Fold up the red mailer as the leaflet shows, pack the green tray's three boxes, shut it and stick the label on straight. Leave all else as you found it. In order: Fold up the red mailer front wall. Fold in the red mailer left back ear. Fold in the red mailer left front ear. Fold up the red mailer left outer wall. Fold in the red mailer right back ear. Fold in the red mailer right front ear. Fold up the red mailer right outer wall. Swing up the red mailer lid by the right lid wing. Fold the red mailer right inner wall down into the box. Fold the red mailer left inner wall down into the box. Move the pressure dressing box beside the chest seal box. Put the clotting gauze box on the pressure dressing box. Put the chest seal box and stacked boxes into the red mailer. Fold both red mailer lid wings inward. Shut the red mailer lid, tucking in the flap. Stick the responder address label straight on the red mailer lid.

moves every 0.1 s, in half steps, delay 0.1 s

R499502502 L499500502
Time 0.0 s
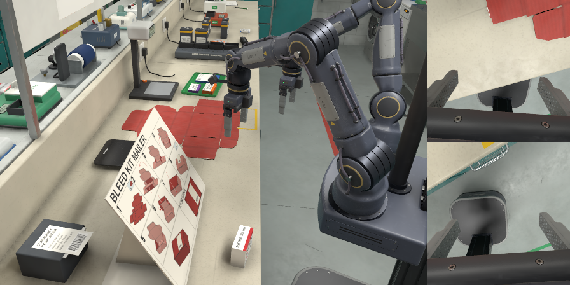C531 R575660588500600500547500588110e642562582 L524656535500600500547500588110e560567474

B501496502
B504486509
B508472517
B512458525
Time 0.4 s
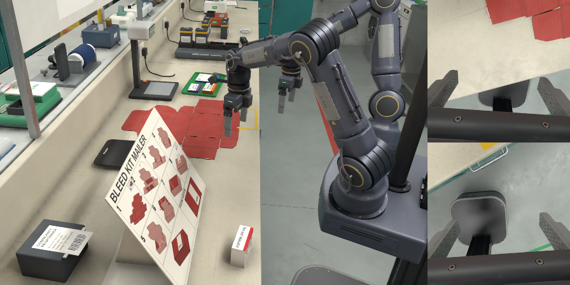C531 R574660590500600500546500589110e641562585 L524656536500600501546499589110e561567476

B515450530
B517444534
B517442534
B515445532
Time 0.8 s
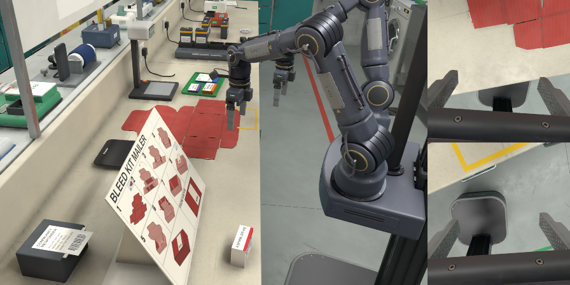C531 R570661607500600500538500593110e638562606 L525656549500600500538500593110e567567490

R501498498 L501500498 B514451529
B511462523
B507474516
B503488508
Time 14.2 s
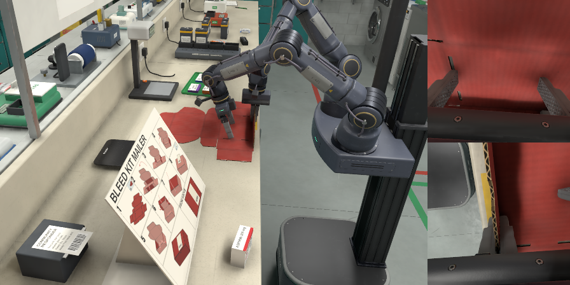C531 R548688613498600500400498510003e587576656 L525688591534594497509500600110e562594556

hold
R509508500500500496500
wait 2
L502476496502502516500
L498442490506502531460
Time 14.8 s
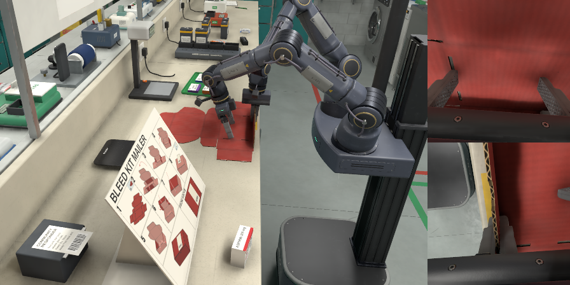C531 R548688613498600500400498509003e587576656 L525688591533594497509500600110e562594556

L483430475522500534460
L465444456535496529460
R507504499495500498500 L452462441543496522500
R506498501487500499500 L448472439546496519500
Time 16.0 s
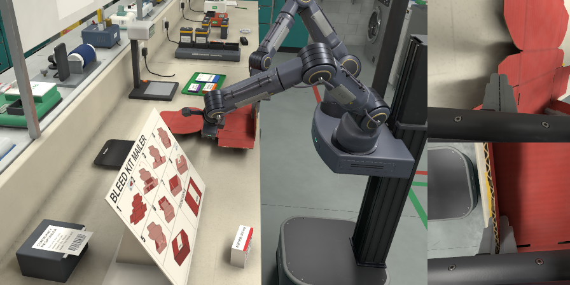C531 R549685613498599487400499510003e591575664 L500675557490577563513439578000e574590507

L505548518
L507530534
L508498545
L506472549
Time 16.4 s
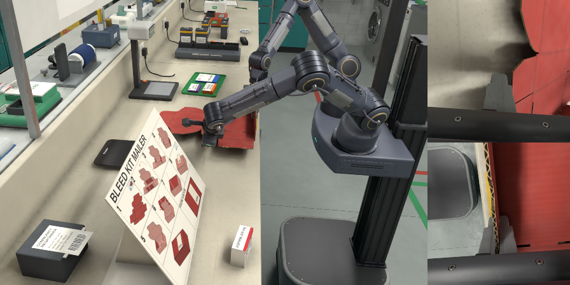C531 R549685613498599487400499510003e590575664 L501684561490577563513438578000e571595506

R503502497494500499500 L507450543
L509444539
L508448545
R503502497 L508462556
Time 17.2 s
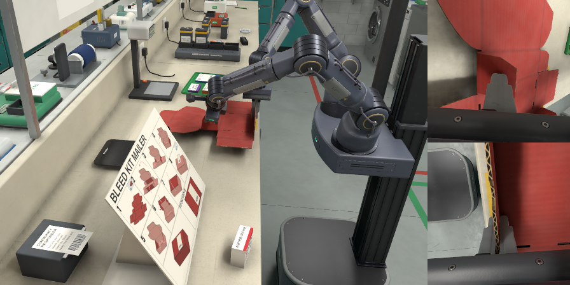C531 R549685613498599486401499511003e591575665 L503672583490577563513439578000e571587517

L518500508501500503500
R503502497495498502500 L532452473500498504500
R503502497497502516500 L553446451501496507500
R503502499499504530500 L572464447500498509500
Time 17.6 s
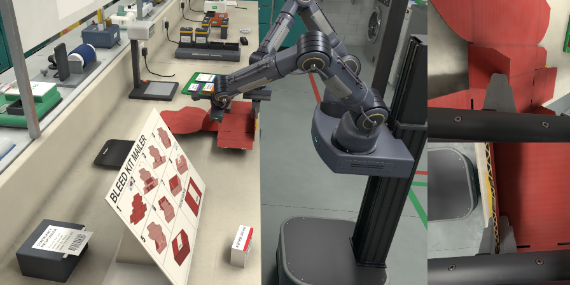C531 R549685613496599487401497510003e591575664 L508669582487577563514439578000e574585517

R503502499500504539500 L581480442501496512500
R503500499500504539500 L575486442503496512500
R503500497500504529500 L556492453502496510500
R503498497498504519500e520482452 L539496467501498507500
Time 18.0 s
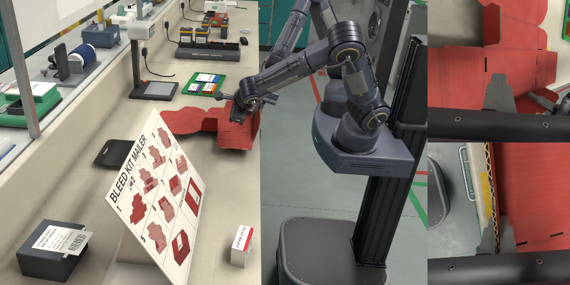C531 R549685613469594489406470513003e599567654 L524665570479575563517439577000e591575507

R502498501500504515500 L531498475501498507500
R501498503500504515500e519488447 L529498476501498507500
R504498500500502515500 L529498474499498506500
R505500502502502516500 L535498472501498507500
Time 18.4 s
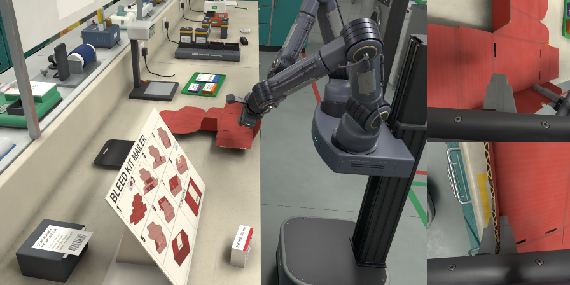C531 R549685613457590491410459515003e604564642 L530665564474573563519439577000e600573503

R505500502502504521500 L540500470500498509500
R502496501500504524500 L545500468502496510500
R499492497497504521500 L551502470501496512500
R499494497497502512500 L567512464502496516500
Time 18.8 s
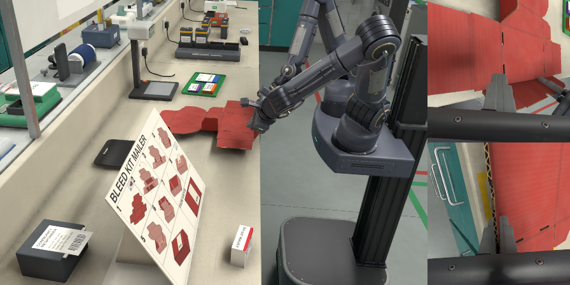C531 R549685613444583493418446516003e602565642 L539665558468570563521440577000e609570501

L574520472503496517500
R502500501 L563522496502496510500
L542522523
L520518548
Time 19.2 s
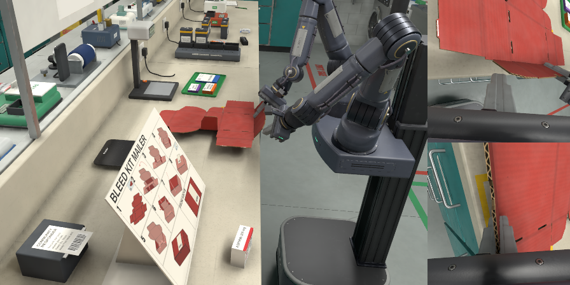C531 R549685613442581493419443517003e600565644 L552669554459566563524441577000e620568500

L496508557
L469484545
L452466533
L452464542
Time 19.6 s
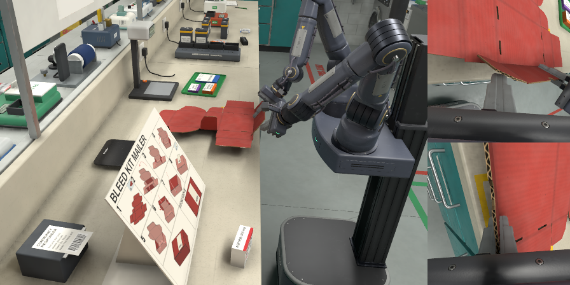C531 R549685613442581493420443517003e600566644 L549669564460566563524441577000e614571497

L464474556
L485492568
L505508572
L528522565
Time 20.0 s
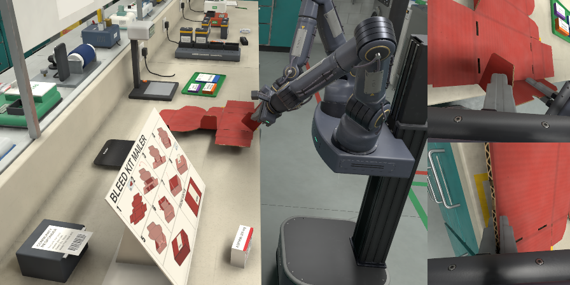C531 R549685613442581493419443517003e600566644 L543666576460567563524441577000e607571500

R503498499 L536526547
L525514522
L509504509
hold
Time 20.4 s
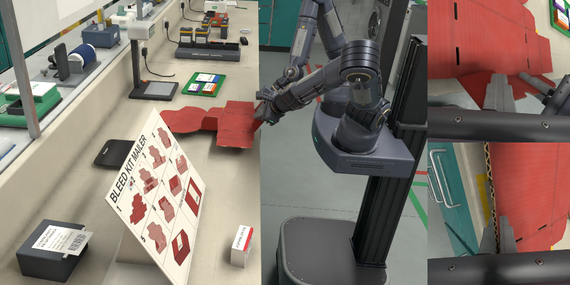C531 R549685613442581493419443516003e600565644 L547670584459566563524441577000e597583492

hold
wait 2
R501498503 L504498502
hold
hold
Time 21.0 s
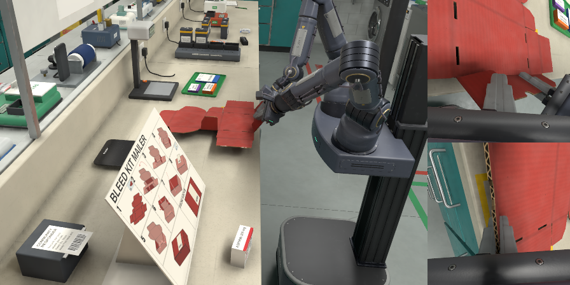C531 R549685613442581493419443516003e600565644 L547670584459566563524441577000e597583491

hold
L492480474500500504500
L483462446501498507500
L494464425
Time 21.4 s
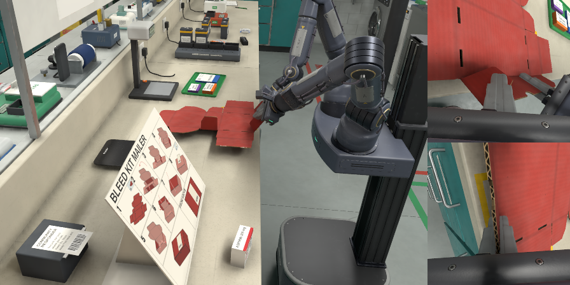C531 R549685613442581493419443517003e600565644 L546667581458565563525441577000e600581492

L512484420
L522510418
L523536425
L518556440
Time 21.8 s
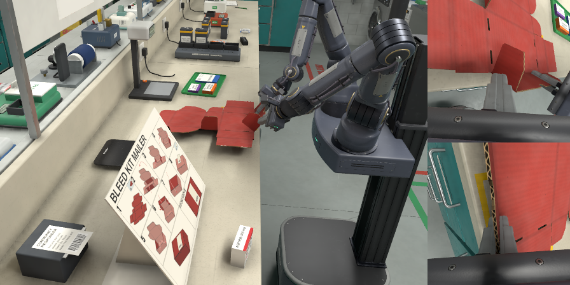C531 R549684613442581493419443517003e600565644 L548666564457565563525441577000e617571496

L509568456
L495564476
L483554490
L463530503
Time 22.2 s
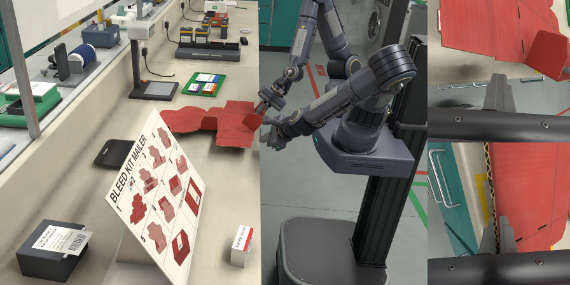C531 R549684613442581493419443517003e600565644 L549680555457564563525441577000e614583483

L450506513
L459474517
L478450519
L490438522
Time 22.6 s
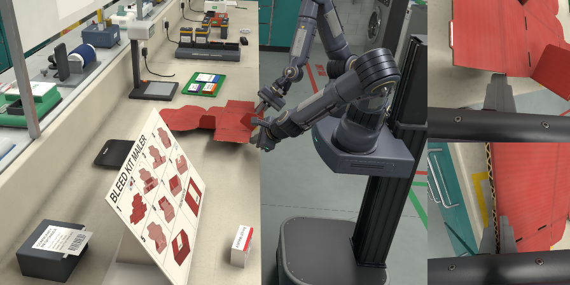C531 R548684613441581494420443519003e600565644 L540679557457565563525441577000e606586484

L493438530
L494448541
L497456551
L500470559
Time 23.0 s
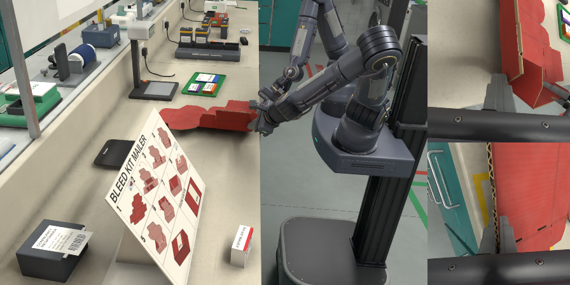C531 R549684613441581493420443519003e600565644 L539668564457565563525442577000e608575494

L502484563
L506502564
L509512559
L517506534493500497500
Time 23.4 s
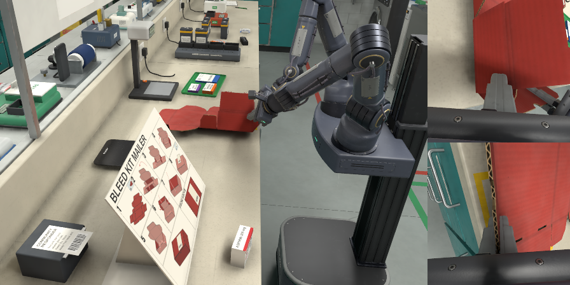C531 R549684613441581493420443518003e600565644 L539666577457565563525442577000e604575497

L526492512488502492500
L532480501484502491500
L531478494484500491500
L530478492484500491500
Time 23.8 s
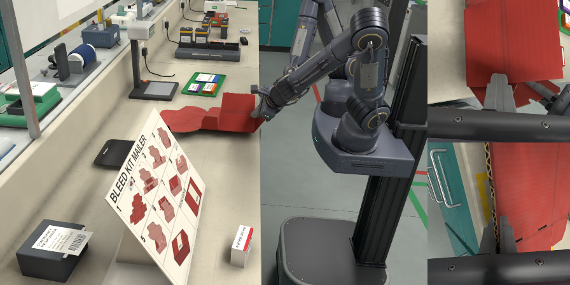C531 R549685613442581493419443517003e600565645 L544665579461573557522448582000e606567509

L530482492485500489500
L528482495477512492500
L524482500465532495500
R501502503501500494500 L515486500462542496500
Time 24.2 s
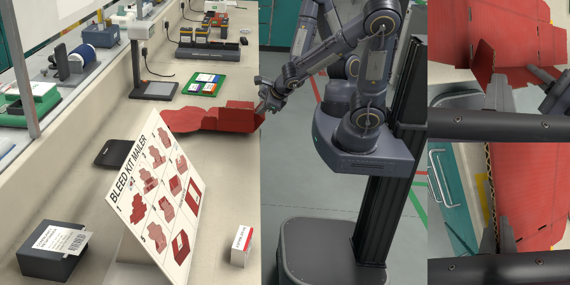C531 R549685613442581493419443517003e600565644 L549661578469582547525459588000e616560518

R501504503502500486500 L507492499471538500500
R502504501502498481500e522490462 L504496500479534502500
R504504500502498481500e523492453 L504498502481532503500
R501502498501500483500e514496465 L501498503481530503534
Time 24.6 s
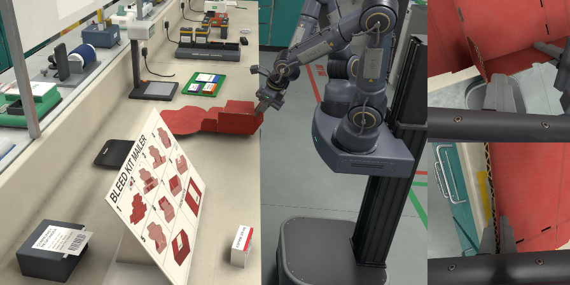C531 R549686614451587494414452515003e603564640 L551659578481591536549477584000e615559522

R499502497500500485500 L500498504484528502500
R498502499500498485500e485506524 L500498504487526501500
R502504501501498483500 L501498503487524501500
R503504499501498483500 L501498503486526502500
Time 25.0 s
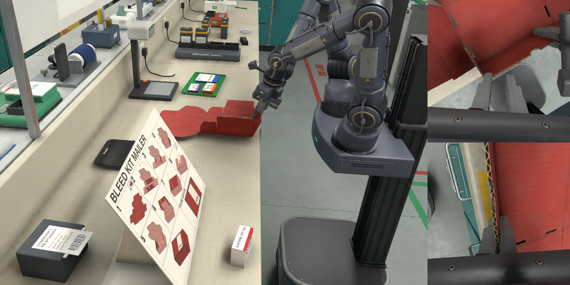C531 R549686613461592496409462514003e604564637 L550659579487595529566487574025e611559524

R504504500501498483500 L500498504484528502500
R503506499503498475500 L498500504477542503500
R503510499503498464500 L496504505470558504500
R503510499505496456500 L490512513471570502500
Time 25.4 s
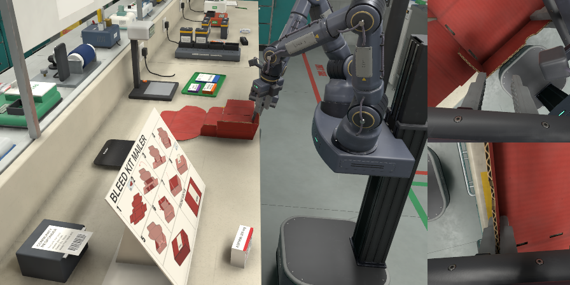C531 R549687613476597498404477512003e597568648 L550659579491598517584498555034e608560527

R503508499504496458500 L489522519477574498500
R504508502505496474500 L487534523480574495500
L488544521483570494500
R506508501505498498500 L494562513491546496500
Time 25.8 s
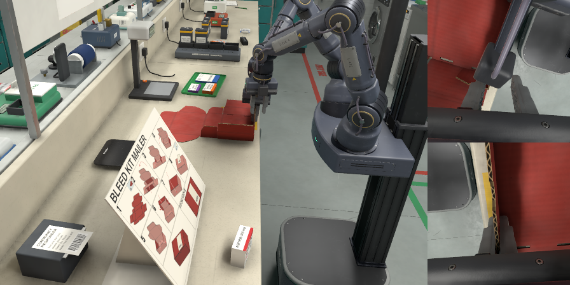C531 R548688613499600498401499510003e588575656 L547665583498600502600502503034e597563535

L498576504
L503582499
L503582499500498500490
L503562499
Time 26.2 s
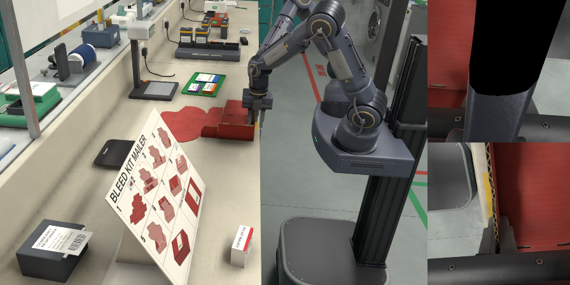C531 R549688613499600498401499510003e588575655 L546682584500600500599500490034e585569541

L501538498499500502466
L500514500
L502504501
hold
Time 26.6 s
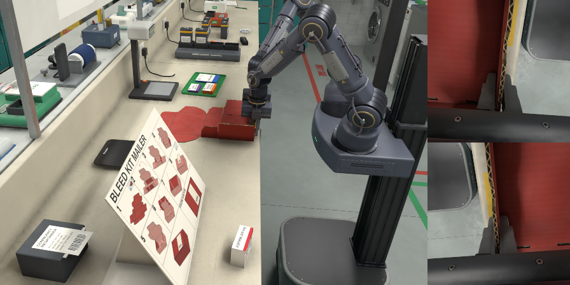C531 R549688613499600498400499510003e588575655 L546689584499600500599501490003e581572545

L507502499501500498500
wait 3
R504508502503500497523
hold
L504502500
hold
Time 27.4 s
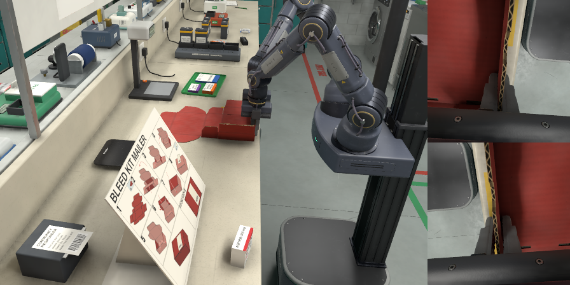C531 R549689613500600499401501510017e587575655 L546689584499600500599501490003e581572545

hold
R502500501502500501500
hold
hold
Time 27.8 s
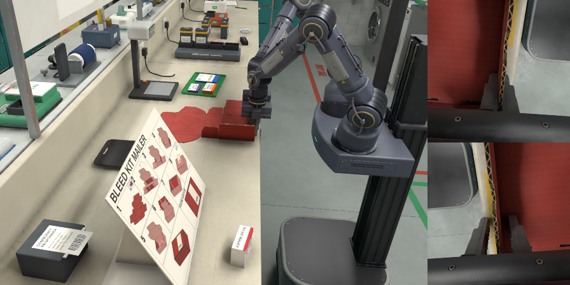C531 R549689613500600500400500510026e587576654 L546689584499600500599501490003e581572545

R501476503500502500500
R498436505500508500500
R493408510499514502500
R490406517497520501500
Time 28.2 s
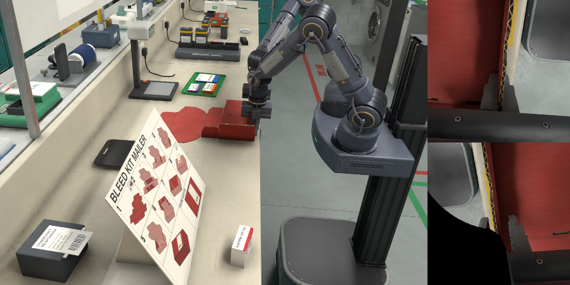C531 R548680614500600500401500514026e590573656 L546689584499600500599501490003e581572545

R481422527491532500474
R470448537483550503500
R464468545478562505500 L504500500503500497500
R461478548476564505500 L504494502510500498500
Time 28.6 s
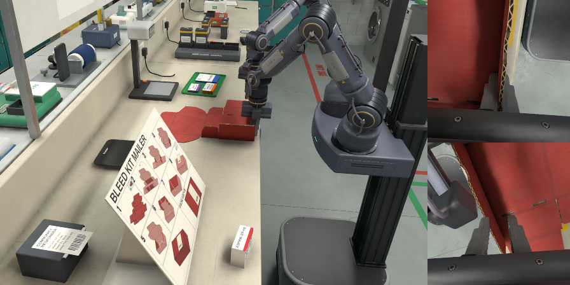C531 R543666620497600491409501542017e600568662 L546689584499600500599501490003e581572545

R454482547473564501500 L504490502514500498500
R449490545471562496500 L502486501516500498500
R446500542467556490500 L502486501514500498500
R441510539462556487500 L499486502514500498500
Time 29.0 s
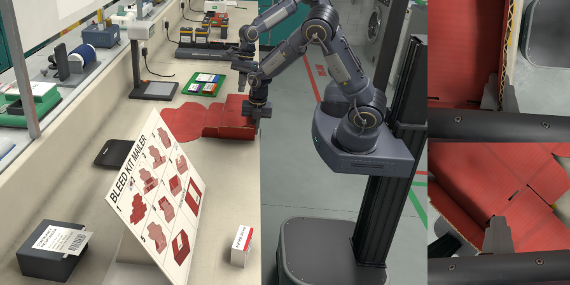C531 R533663630491596474438514577000e603568669 L546687585500600509599501490003e581572539

R437514537461556485500 L500490500512500499500
R435512537461556485500 L502494501
R438512536461554485500
R441514537460554486500 L502498501501500498500
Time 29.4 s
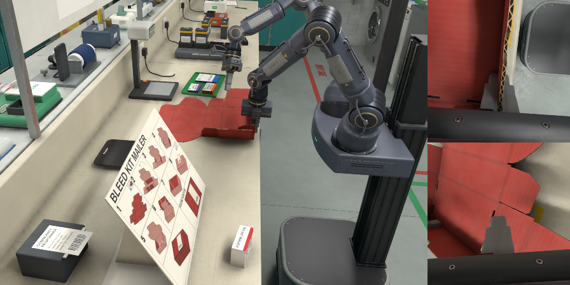C531 R519666638486587452476544587000e596576677 L546685585501599515599501490003e582571535

R452526544468544488500 L503500499
R473546556483524494500
R490560546494510499500
R498562523
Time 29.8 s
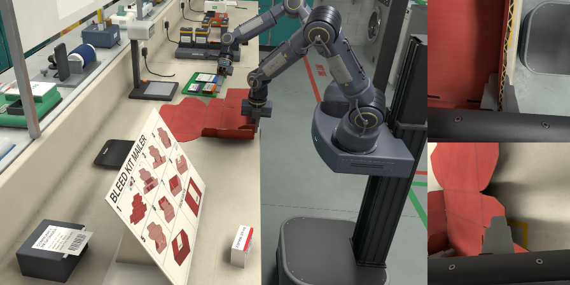C531 R510673649478578441502561579000e590586685 L546685585501599515599501490003e582572535

R500552496500500500500
R499538473
R499514458
R499486449
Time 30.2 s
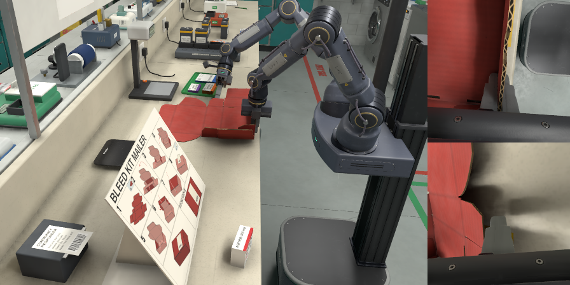C531 R509684647478577441503561579000e586592687 L546685585501599515599501490003e582572535

R498460455
R498444460
R499442458
R497454448
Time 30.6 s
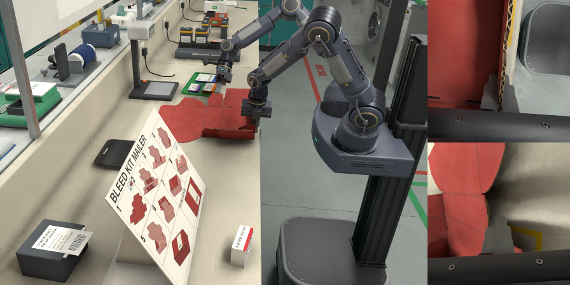C531 R508675638478577441503561579000e587588683 L546685585501599516600501491003e582572535

R495474438
R495496434
R496516437
R496538446
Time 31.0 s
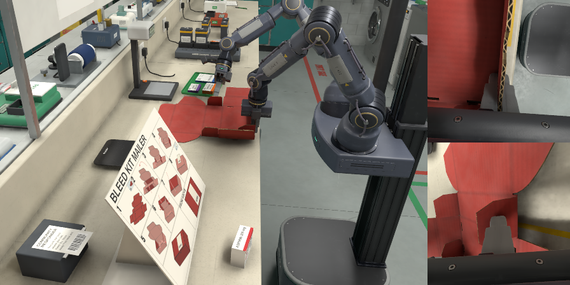C531 R507672625478578441502561579000e586585677 L546685585501599516600501490003e582572534

R506520472 L502498501
R524472504499502502500
R550444531499502506500 L504498502503500508500
R575456538500502509500 L504500500505496524500
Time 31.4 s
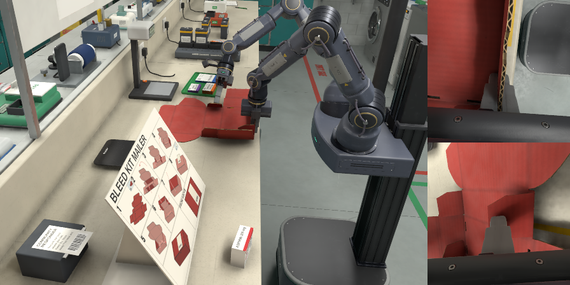C531 R510671622476577441503561579000e585584675 L546685585500599515599501490003e582572535

R588474538501504512500 L503500499503494537500
R591482541501504513500 L501498498504494539500
R580488543501504513500 L500498500506494536500
R567494537501504512500 L502498501504496530500
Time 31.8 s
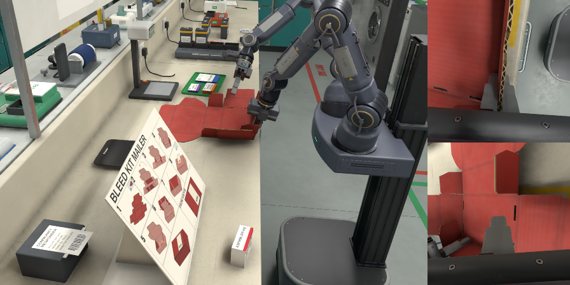C531 R528666631468575442499561579000e604574682 L546685585474595517596527494003e590566541

R556496532502504510500 L504500500504496526500
R556498532501502512500 L506500501504496526500
R568500535501504513500 L504496500504494530500
R577502535500506515500 L501490498503494532500
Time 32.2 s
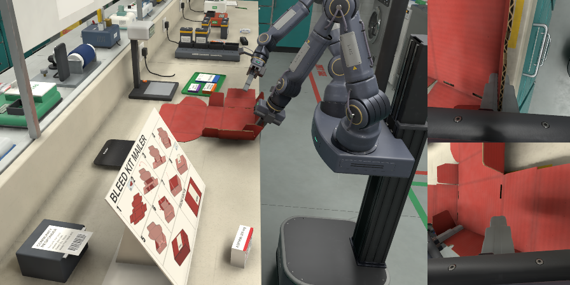C531 R541665638460572444496560580000e618570687 L547686585456588519589546498003e603563565

R584508527501506518500 L497488497501496522500
R587518517503506519500
R568524496
R541524472500500504500e504510515 L499500497502500501500
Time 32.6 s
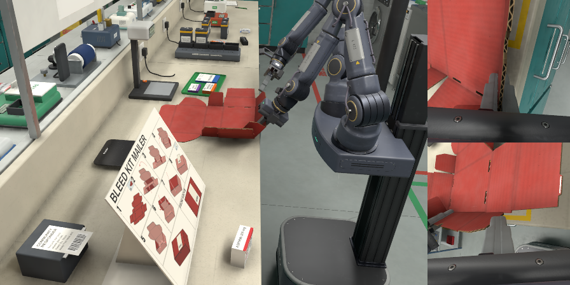C531 R558668644448567447493559581000e634567688 L546684585444581518582557501003e615568586

R511520452
R488510444
R465488460
R449468477
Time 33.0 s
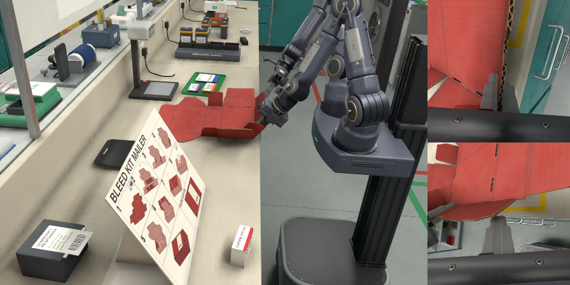C531 R559671634448566446492559580000e632572694 L546684585444581518582557501003e614568587

R445464471
R451474454
R466488439
R486504430500500500500
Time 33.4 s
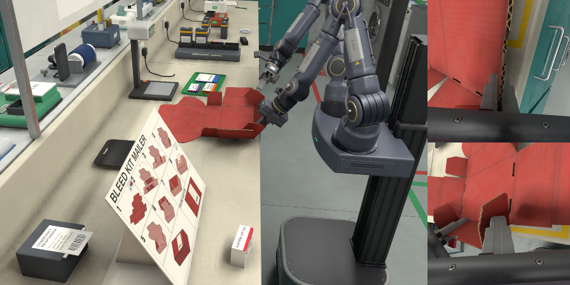C531 R548666627448567446492559581000e624570690 L546684585444581518582557502003e614568586

R511520432e436590579
R524526443e435606580
R517514466
R508504486
